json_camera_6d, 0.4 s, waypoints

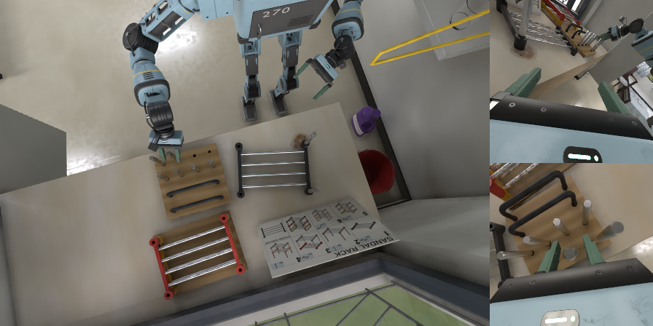R -280 -18 1077, -1 69 72, -100 -3 1, 44. L 248 -309 1141, -70 70 13, -71 -65 -27, 110. Base. Camera 1190, -1 -16 -99
{"right": {"position": [-0.280, -0.018, 1.077], "rotation": [-0.032, 0.719, -0.694, -0.999, -0.032, 0.012], "gripper": 0.044}, "left": {"position": [0.248, -0.309, 1.141], "rotation": [0.103, 0.282, -0.954, -0.710, -0.651, -0.269], "gripper": 0.110}, "base": [0.000, 0.000, 0.000]}

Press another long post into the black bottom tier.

{"right": {"position": [-0.280, -0.018, 1.077], "rotation": [-0.032, 0.720, -0.694, -0.999, -0.032, 0.014], "gripper": 0.003}, "left": {"position": [0.248, -0.309, 1.141], "rotation": [0.102, 0.282, -0.954, -0.710, -0.651, -0.269], "gripper": 0.110}, "base": [0.000, 0.000, 0.000]}
